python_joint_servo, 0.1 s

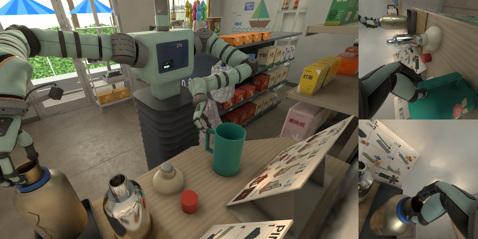R joints 112 122 -120 102 -118 61 -158, 363 -610 306, 0 1 -100, 85 -53 -1, 33, tips 13 16 104, 18 62 105, 4 61 105. L joints 68 23 -88 118 34 -89 54, 378 -75 159, 69 15 -71, -22 98 0, 12, tips 12 -25 104, 18 -50 105, 3 -50 105. Torso joints 392. Base. Camera 746 -506 559, -68 52 -53, 63 78 -4
right.servo_j([1.960, 2.130, -2.096, 1.787, -2.059, 1.056, -2.758])
right.gripper.move(0.033)
right.move_thumb(0.013, 0.016, 0.104)
right.move_index(0.018, 0.062, 0.105)
right.move_middle(0.004, 0.061, 0.105)
left.servo_j([1.192, 0.407, -1.535, 2.058, 0.588, -1.545, 0.946])
left.gripper.move(0.012)
left.move_thumb(0.012, -0.025, 0.104)
left.move_index(0.018, -0.050, 0.105)
left.move_middle(0.003, -0.050, 0.105)
torso.move(0.392)
base.move(0.000, 0.000, 0.000)

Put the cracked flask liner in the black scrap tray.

right.servo_j([1.949, 2.107, -2.107, 1.736, -2.022, 1.012, -2.775])
right.gripper.move(0.018)
right.move_thumb(0.016, 0.046, 0.094)
right.move_index(0.017, 0.042, 0.099)
right.move_middle(0.004, 0.050, 0.102)
left.servo_j([1.192, 0.408, -1.536, 2.058, 0.587, -1.543, 0.945])
left.gripper.move(0.000)
left.move_thumb(0.016, -0.063, 0.084)
left.move_index(0.016, -0.019, 0.087)
left.move_middle(0.004, -0.038, 0.099)
